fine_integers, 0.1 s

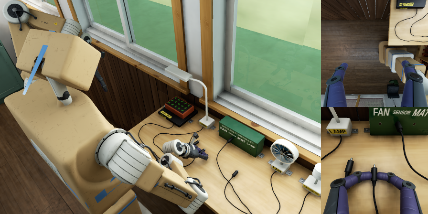R 453 -163 1, 70 -8 -71, -10 -99 1, 8, tips 0 -13 129, 0 12 130. L 277 343 295, 0 0 -100, 0 -100 0, 126, tips 0 75 146, 0 -74 147. Base. Camera -181 -715 1058, 46 59 -66, 71 -69 -13
45332,-16252,150,28615,-1473,11754,834,0,-1331,12896,0,1163,13003,27735,34290,29548,31406,24,-20,12610,0,7456,14601,0,-7408,14654,0,0,0

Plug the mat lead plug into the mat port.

45449,-16270,562,28606,-1475,11760,0,0,39,12001,0,-1096,11441,27770,34282,29541,31412,23,-26,12610,0,7458,14600,0,-7410,14652,2,8,0
